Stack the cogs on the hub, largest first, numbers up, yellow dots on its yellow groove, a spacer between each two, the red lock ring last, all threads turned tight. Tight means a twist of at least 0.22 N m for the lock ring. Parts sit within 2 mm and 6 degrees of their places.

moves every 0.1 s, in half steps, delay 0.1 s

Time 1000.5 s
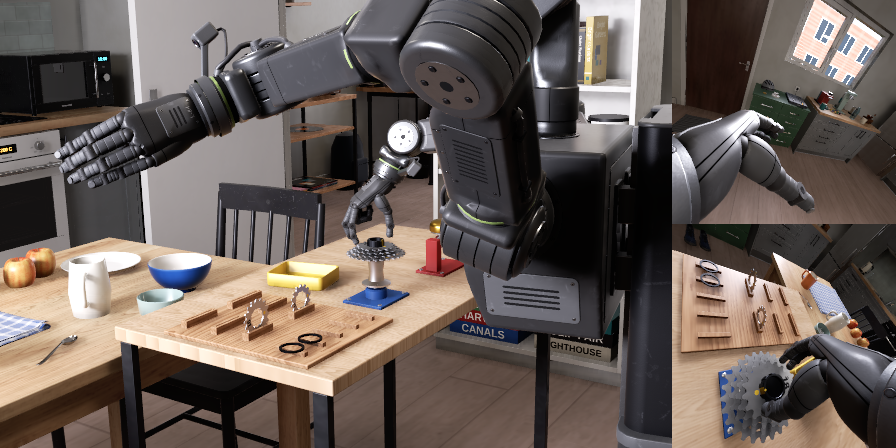C513 R514608690513599501402513488055t512506604i520573606m505573605r492534555l482533550e600554669 L436533492417545533537500593081t513510603i518411604m503411605r489410602l476412586e529506443

R497500499
R497494499
R496480497
R498466496
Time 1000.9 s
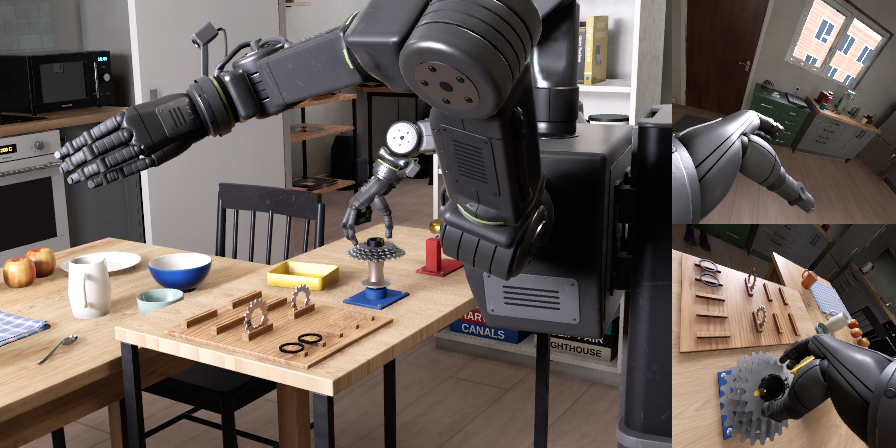C513 R514609690513599500402513488055t512506604i520573606m505573605r492534555l482533550e600554669 L436533492417545533537500593081t513510603i518411604m503411605r489410602l476412586e529506443

R501470497
hold
R502494499
hold
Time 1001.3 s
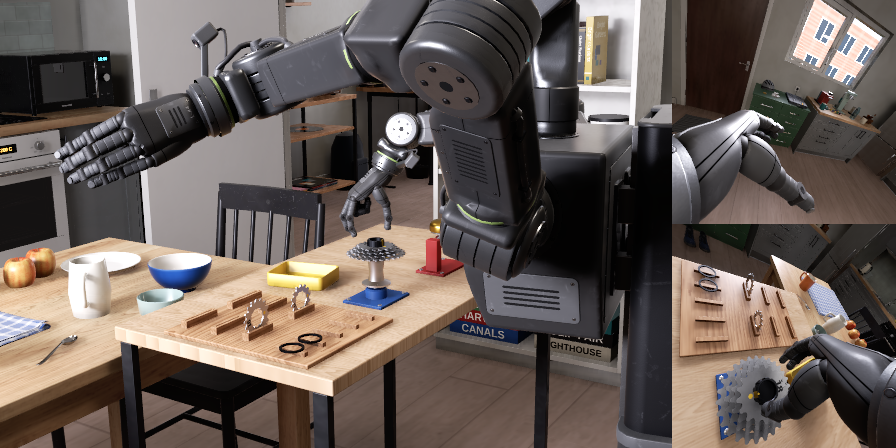C513 R514604690513599501402513488055t512506604i520573606m505573605r492534555l482533550e600553669 L436533492417544533537500593081t513510603i518411604m503411605r489410602l476412586e529506443

hold
hold
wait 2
R494496479t500503500m500499500
R483496455501500502500t501508500i500498500m500497500r500500499
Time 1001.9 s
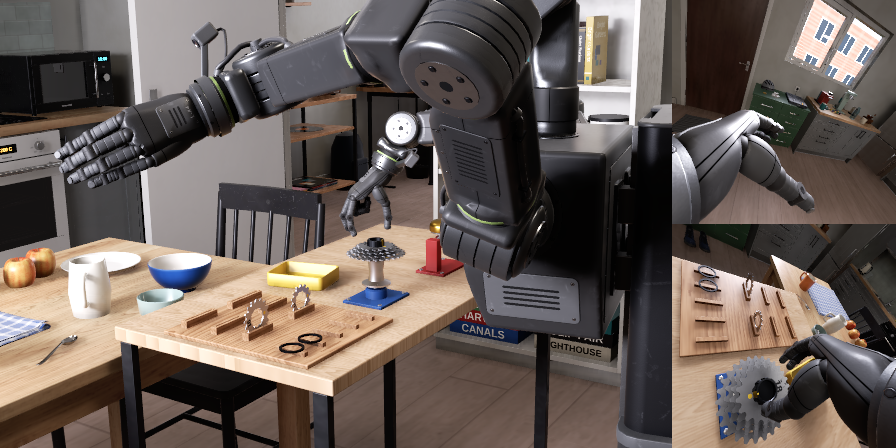C513 R513604690513599501402513488055t512506604i520573606m505573605r492534555l482533550e600553669 L436533492417545533537500593081t513510603i518411604m503411605r489410602l476412586e529506443

R470496419500502504500t500502500i500501500m500499500r500499500
R459500395499502507500t500499500i500498500r500500501
R451510379499502507500i500499500r500500501
R449524374499500507500
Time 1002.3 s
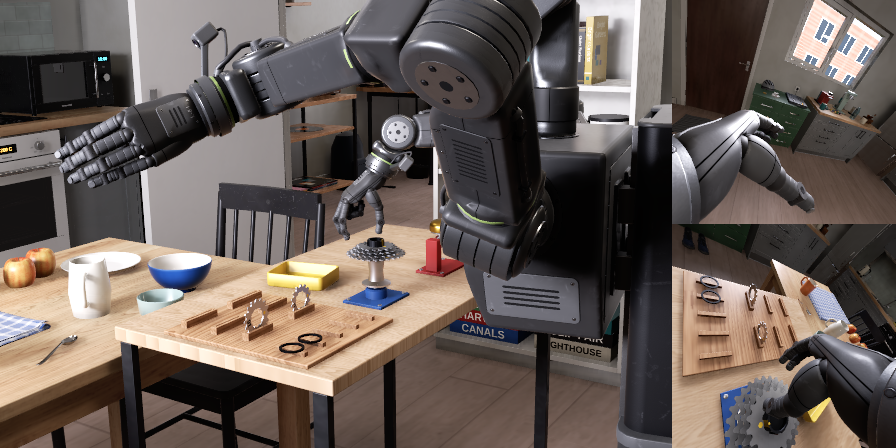C513 R509604679511599501401511489050t513509605i520573606m505571605r492533555l482533550e599553669 L436533492417545533537500593081t513510603i518411604m503411605r489410602l476412586e529506443

R450536373499500507500
R451544374497500508500t500499500e444488504
R452546376497500508500e432494503
R452548376497500508500
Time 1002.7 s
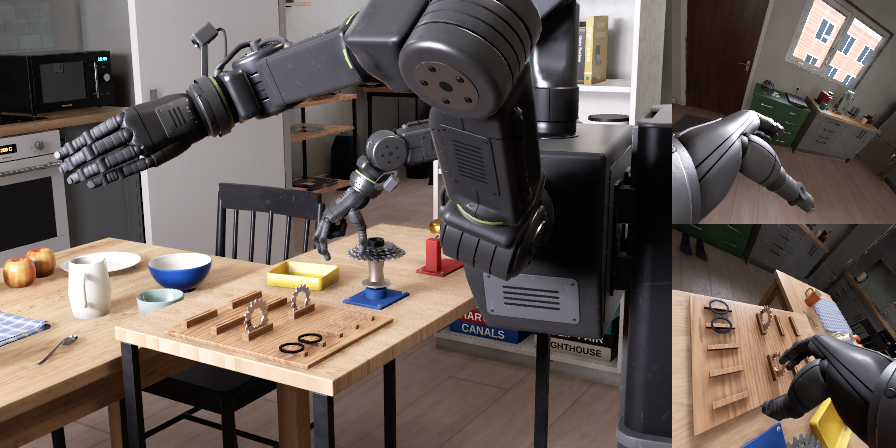C513 R500609658507600501401507489051t512508605i520572606m505572605r492534556l482533550e592551670 L436533492417545533537500593081t513510603i518411604m503411605r489410602l476412586e529506443

R451548374500500509500
R450550377500502509500
R457552390499502507500
R464552408496500506500
